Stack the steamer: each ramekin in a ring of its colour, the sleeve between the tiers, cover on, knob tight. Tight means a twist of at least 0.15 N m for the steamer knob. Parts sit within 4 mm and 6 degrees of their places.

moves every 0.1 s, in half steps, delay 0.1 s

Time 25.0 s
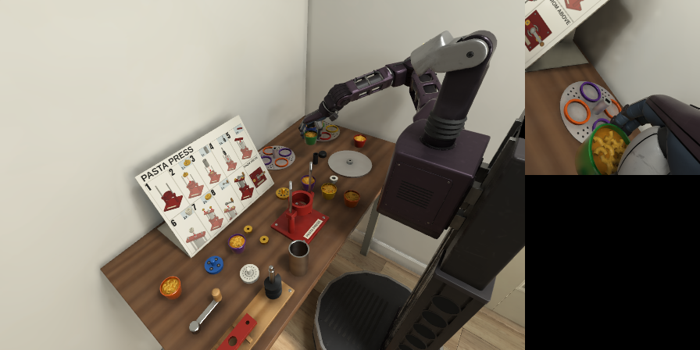C541 R539650490500600499407500537044t513510604i520568605m505567606r492534548l482534544e626593486

R503494603502510499500
R504500605502510499500r499501499l500501499
R507504605503510500500
R507506602503510500500
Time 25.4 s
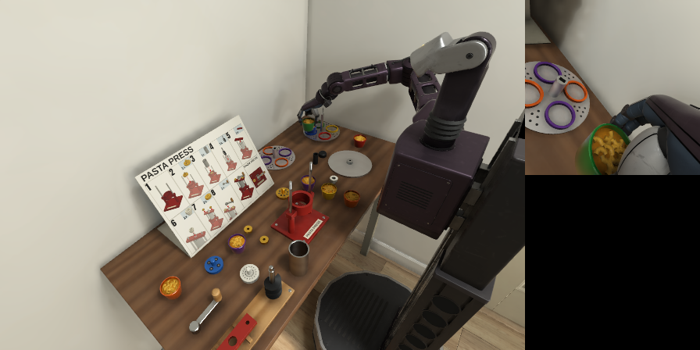C541 R539650513500600499410500544044t513510604i520568605m505567606r491535547l482535543e624594486

R508506604500510500500
R511508602500510500500
R517512600503510500500
R525518596503510500500e458522504
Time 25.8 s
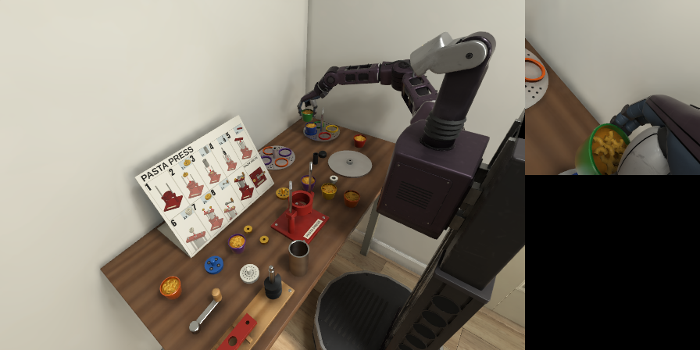C541 R542652536500600499414500551044t513510604i520568605m505567606r491535547l482535543e616599488

R540528583502508499500
R553540567502506499500
R561552541
R560558520503502500500
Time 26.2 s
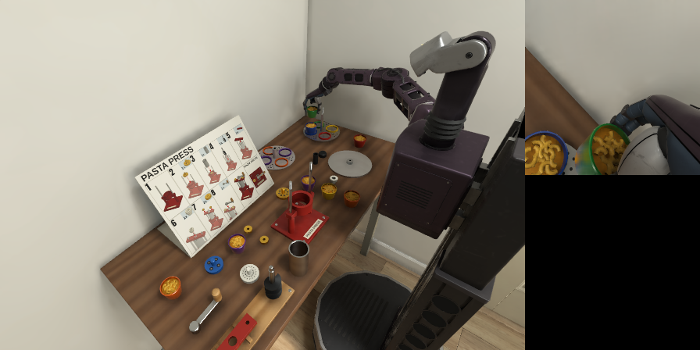C541 R553661552500600499416500554044t513510604i520568605m505567606r491535547l482535543e612606488

R541554504
R519544498
R505524496
hold
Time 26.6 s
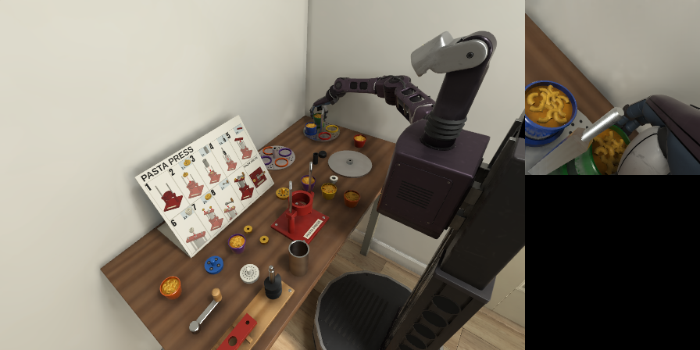C541 R558671553500600500416500555044t513510604i520568605m505567606r491535547l482535543e615612488

hold
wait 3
R499496496
hold
hold
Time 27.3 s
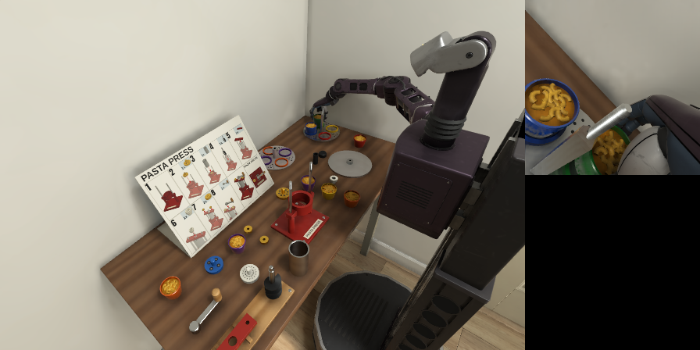C541 R558671553500600500416500555044t513510604i520568605m505567606r491535547l482535543e615612488

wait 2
R499498496
R496502495
R498506497
R500508497
R500508497
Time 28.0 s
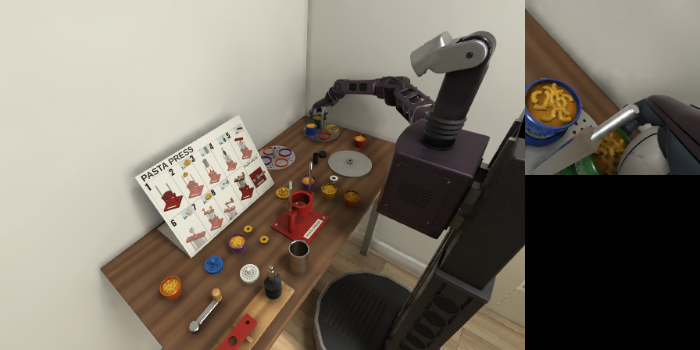C541 R558672553500600500416500555044t513510604i520568605m505567606r491535547l482535543e615612488

R499508496
R499506496
R500498497
hold
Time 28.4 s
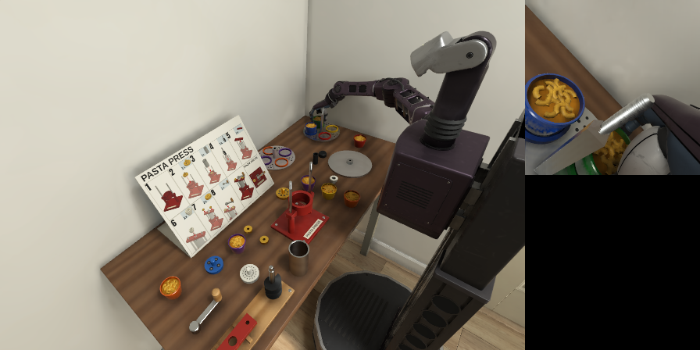C541 R558674553500600500416500555044t513510604i520568605m505567606r491535547l482535543e614613488

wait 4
Rt501518497m500489497r500501500
R499498496t500509499i500496500m500495499
Rt500499500i500501500m500501500r500499500
Rt500498500i500503500m500503500r500499500
R500498497t500496500i500505500m500504500
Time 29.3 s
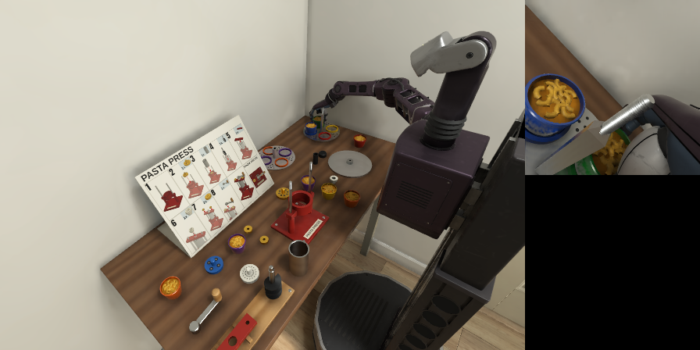C541 R558674552500600500416500555048t513508604i520569605m505569606r491535547l482535543e615613488

Rt500493500i500508500m500509500r500500501l500499502
Rt500494500i500506500m500507500r500499503l500499503
Rt500497500l500498505
Rr500499506l500500503
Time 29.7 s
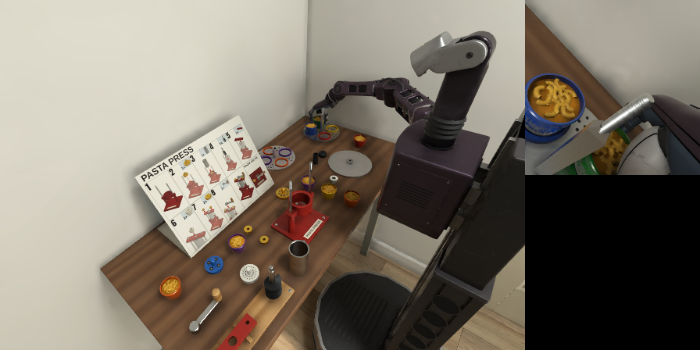C541 R558674552500600500416500555061t513502604i520576605m505576606r491534550l481534546e615613488

Rl500500503
hold
Rr500500502
Rl501500501
Rt500499500i500501500m500501500
R500484497t500497500i500503500m500503500
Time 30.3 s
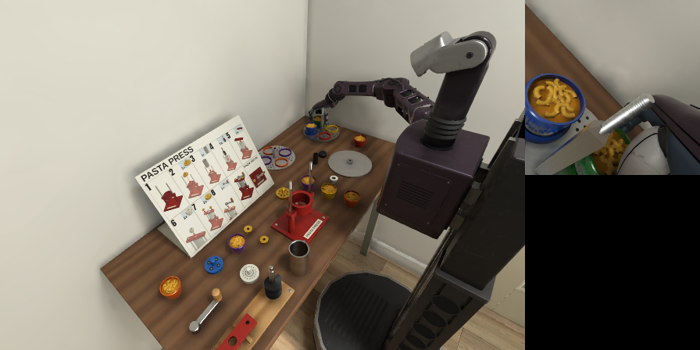C541 R558674552500600500416500555061t512502604i520576605m505577605r492534555l482534549e614613488

R501462494t500499500i500501500m500501500l500499501
R500436487t500498500i500502500m500502500
R501414474
R497420452500498500500
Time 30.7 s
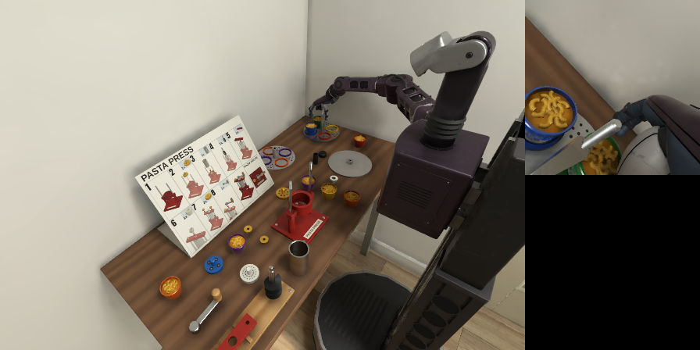C541 R558664551500600500416500555066t512500604i520578606m505579606r492534555l482533550e620606488

R490444427499492498500
R480470410499482498500e544474489
R470486400500472500500
R460496397498466501500
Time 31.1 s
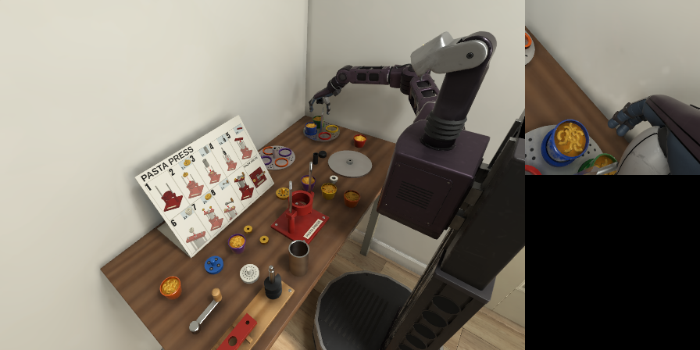C541 R555653535500600500412500547067t512499604i520579606m505579605r492534555l482533550e630601486

R457500397497462500500
R459504398499460498500
R463506398500462500500
R471506409498468501500
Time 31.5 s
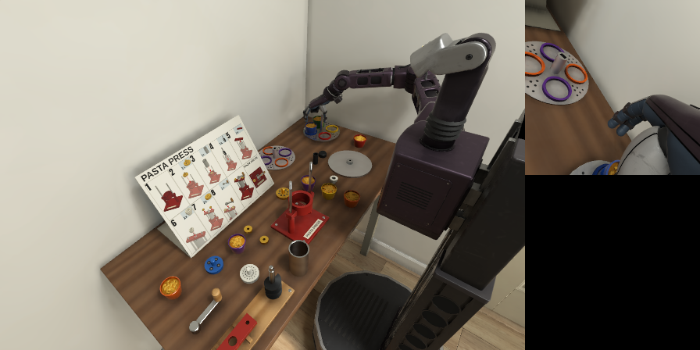C541 R545654510500600501402500517067t512499604i520579606m505579605r492534555l482533550e630601486

R481506432498476501500e496494501
R490504460497486500500e496492501
R495502484e500498500
R498500494500498500500e500502500
